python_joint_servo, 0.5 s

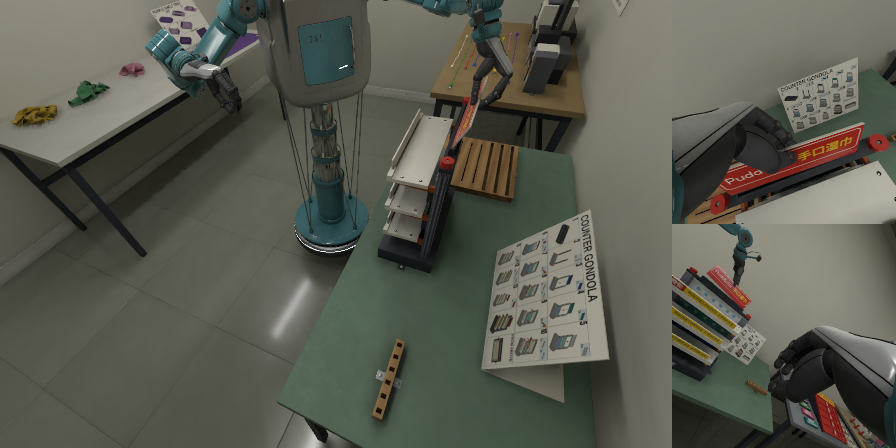R joints -9 46 42 121 90 -69 -26, 393 -396 1228, 44 25 -86, 75 43 50, 19, tips 15 30 125, 24 64 126, 6 64 125. L joints 88 14 -65 44 56 -81 83, 677 167 1218, 6 -46 -89, -64 -70 32, 1, tips 15 -38 124, 24 -53 125, 6 -55 125. Torso joints 474. Base. Camera 1213 -452 1600, -63 25 -74, 42 91 -5
right.servo_j([-0.166, 0.800, 0.741, 2.115, 1.563, -1.209, -0.460])
right.gripper.move(0.019)
right.move_thumb(0.015, 0.030, 0.125)
right.move_index(0.024, 0.064, 0.126)
right.move_middle(0.006, 0.064, 0.125)
left.servo_j([1.531, 0.250, -1.142, 0.768, 0.974, -1.421, 1.454])
left.gripper.move(0.001)
left.move_thumb(0.015, -0.038, 0.124)
left.move_index(0.024, -0.053, 0.125)
left.move_middle(0.006, -0.055, 0.125)
torso.move(0.474)
base.move(0.000, 0.000, 0.000)

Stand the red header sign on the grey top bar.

right.gripper.move(0.020)
right.move_thumb(0.015, 0.029, 0.125)
right.move_index(0.024, 0.065, 0.126)
left.servo_j([1.486, 0.366, -1.261, 1.180, 0.781, -1.433, 1.695])
left.gripper.move(0.000)
left.move_thumb(0.016, -0.046, 0.122)
left.move_index(0.022, -0.049, 0.124)
left.move_middle(0.006, -0.050, 0.123)
